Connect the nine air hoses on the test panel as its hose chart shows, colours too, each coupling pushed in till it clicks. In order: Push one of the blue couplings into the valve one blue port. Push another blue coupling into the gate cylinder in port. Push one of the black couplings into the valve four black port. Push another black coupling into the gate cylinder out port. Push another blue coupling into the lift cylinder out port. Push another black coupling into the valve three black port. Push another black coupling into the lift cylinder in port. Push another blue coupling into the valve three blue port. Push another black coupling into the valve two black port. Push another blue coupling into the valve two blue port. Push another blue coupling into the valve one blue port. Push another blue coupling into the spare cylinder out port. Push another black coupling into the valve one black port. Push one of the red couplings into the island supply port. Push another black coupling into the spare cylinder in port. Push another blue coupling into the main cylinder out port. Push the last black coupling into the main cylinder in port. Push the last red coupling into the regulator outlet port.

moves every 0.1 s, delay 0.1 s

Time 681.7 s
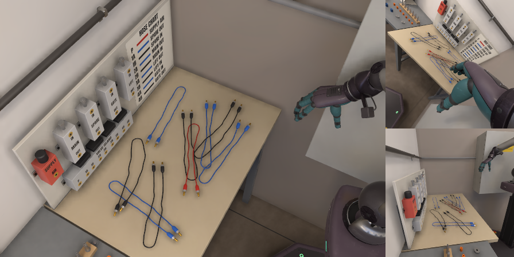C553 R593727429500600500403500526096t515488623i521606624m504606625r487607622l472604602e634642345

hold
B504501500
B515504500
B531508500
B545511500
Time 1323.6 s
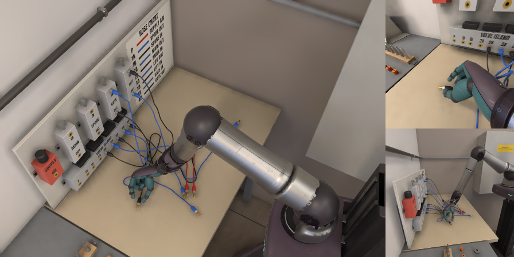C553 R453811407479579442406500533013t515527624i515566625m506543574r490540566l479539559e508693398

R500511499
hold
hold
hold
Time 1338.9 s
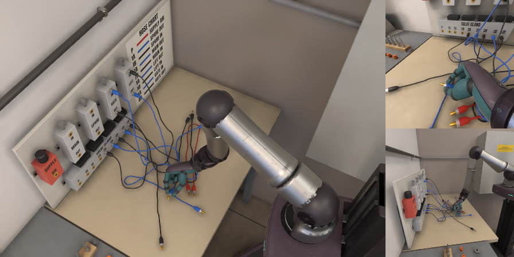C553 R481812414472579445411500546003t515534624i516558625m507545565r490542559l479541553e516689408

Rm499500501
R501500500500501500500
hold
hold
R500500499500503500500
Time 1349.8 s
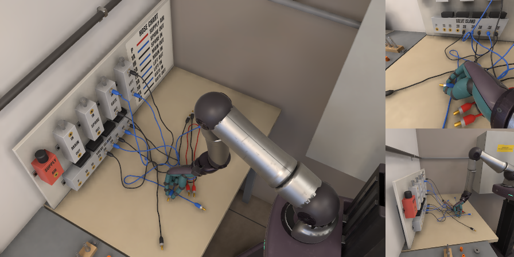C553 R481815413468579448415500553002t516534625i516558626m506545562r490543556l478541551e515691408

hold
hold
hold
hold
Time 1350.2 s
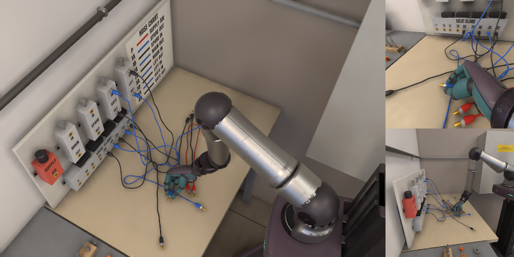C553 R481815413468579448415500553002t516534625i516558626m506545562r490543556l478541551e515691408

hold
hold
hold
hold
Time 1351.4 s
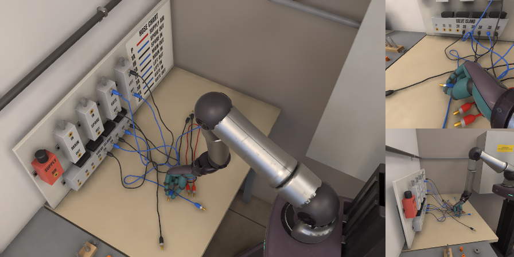C553 R481815413468579448415500553002t516534625i516558626m506545562r490543556l478541551e515691408

hold
R503492501499498501500
R506483502499495501500t499514496
R513478505498489502500t499512496i502490496
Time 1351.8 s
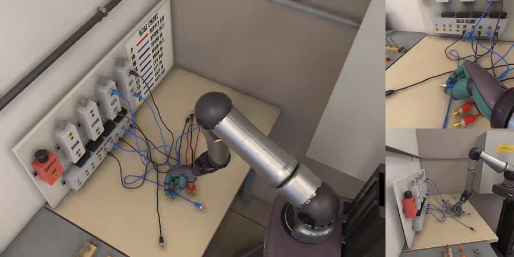C553 R481814413468579447415500552002t516534625i516558626m506545562r490543556l478541551e515691408

R520479508497483502500t499508497i501494498m500500501
R525486510496479502500t500507498i501495499m500500502r500499501l500500501
R528492511495477502500i501494498m500499503r500499502
R528498511495478501500l501500502
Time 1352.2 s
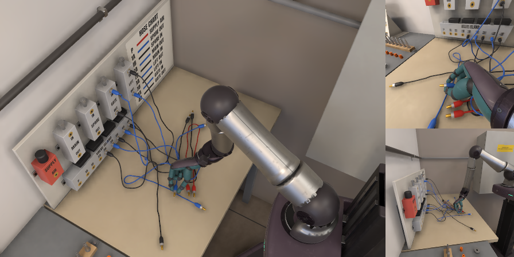C553 R487808416476577441407499537003t514534624i516559626m506545564r490543556l478541551e519688411

R527502510496480501500
R522506508497484500500t501507498r500500501
R517509506497488500500m500500501
R511508503498492500500t502507498l500499501
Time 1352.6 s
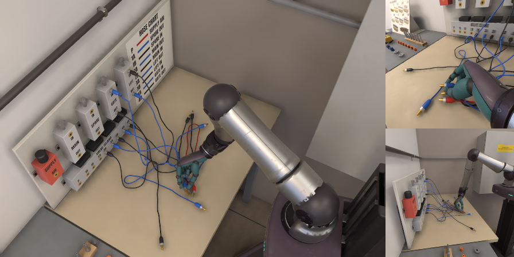C553 R495809418488574434402500517002t514534624i516559626m506544565r490542558l479541553e521692416

hold
hold
hold
hold
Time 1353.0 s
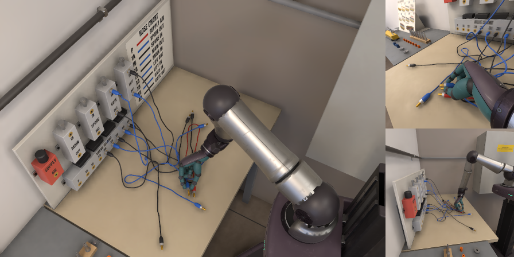C553 R497811419492573432401500512002t515534624i516559626m506544566r490542559l478540554e521696418

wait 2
R500500499
R501502500t502506499i500495499m500500501r500500501
R501503500
R501504500r500499501l501500501
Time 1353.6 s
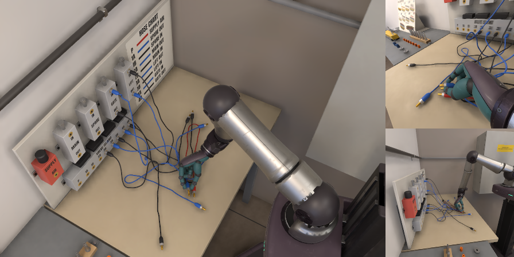C553 R497811419492573432401500512002t515534624i516559626m507544566r490542559l478540554e521696418

Rm500500501
R501503499
hold
R501503499t500504498m500500501r500500501
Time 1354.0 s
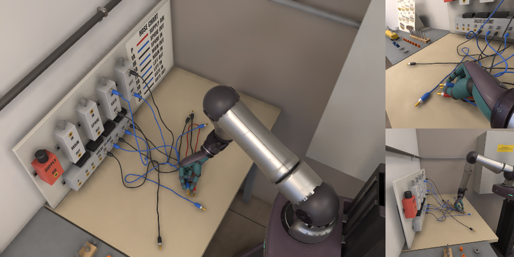C553 R497812419492573432401500512002t517535625i516559626m507544567r490541560l479540555e521697419

Rt499504499i501495499
Rl500500501
Rt498504499m500500501r500500501
Ri501494498
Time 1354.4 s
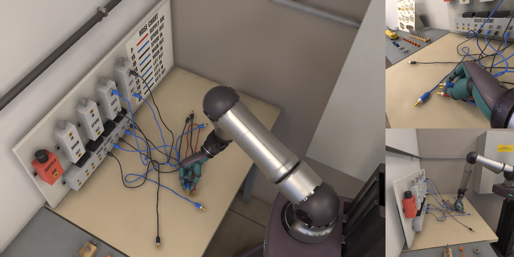C553 R497812419492573432401500512003t516534625i516560626m507544568r490541561l479540555e520697419

hold
Rm500500501
hold
hold
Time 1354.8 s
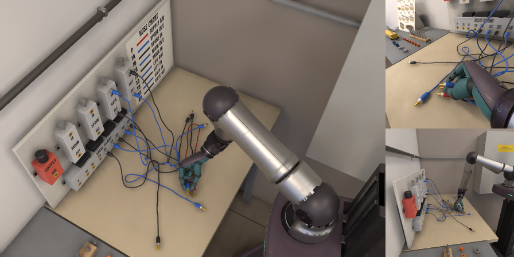C553 R497813419492573432401500512003t516534625i516559626m507544569r490541561l479540556e520697419

Rl500500501
R500496498500501500500t500508498i501491498r500500501
R497487497500504500500t501514496i502486495m500500499r500500499l501500500
R492478495499508500500t501517494i502482493m500500497r500501497l501501498
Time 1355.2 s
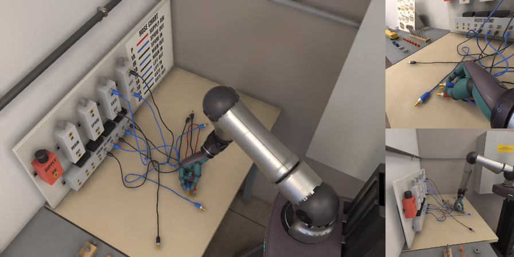C553 R497812419492573432401500512003t516534625i516559626m507544570r490541562l478540556e520697419

R485473492499514501500t501513496i502487495
R479474489498520501500t501510497i502491497m500500497r500500497l500500498
R474478487498524501500m500500497r500501497l500500498
R472483486497526501500m500500497
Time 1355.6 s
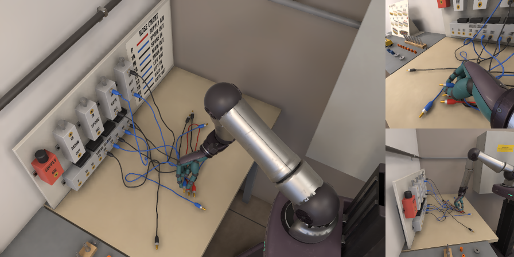C553 R493806417483572433403500524002t515534625i516558626m507544567r490542559l479541554e521690415

R471487487497526501500i501490497m500501498l500501498
R471490488497526502500
R470492489497526502500
R470493491498526502500
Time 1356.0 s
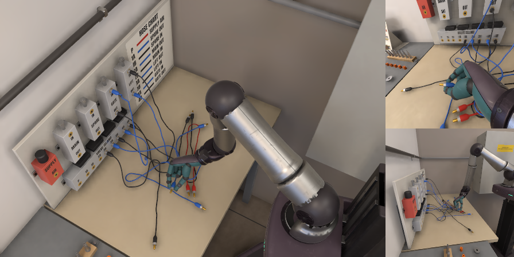C553 R483801414465570438413500549002t515534625i516558626m507545564r490543557l478542552e522683410

R469494492498526502500e489493477
R469495493498527502500m500500499
R468496493498527502500t501511497i502488496
R468497495498527502500t501513496i502486495r499500499
